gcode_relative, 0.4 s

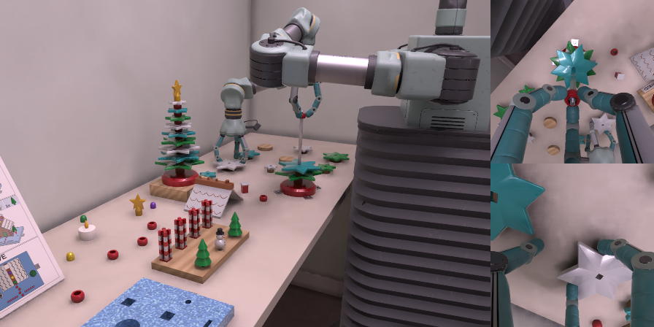R 641 -192 24, 0 3 -100, -6 100 3, 76, tips 0 -48 147, 39 22 147, -39 22 147. L 375 -21 239, -5 3 -100, 36 93 1, 17, tips 0 16 146, 14 -8 146, -16 -8 146. Base. Camera 198 1144 455, 27 -91 -30, -96 -29 1

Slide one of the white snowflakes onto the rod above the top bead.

T1 G91 G1 X0.0 Y0.4 Z0.1 A0.0 B0.0 C0.0 S63.5
T1 M100 (thumb) 0.0 5.8 0.0
T1 M100 (index) -2.8 -0.6 0.0
T1 M100 (middle) 3.8 -1.4 0.1
T2 G91 G1 X1.4 Y2.9 Z-17.2 A-16.8 B6.5 C0.3 S2.7
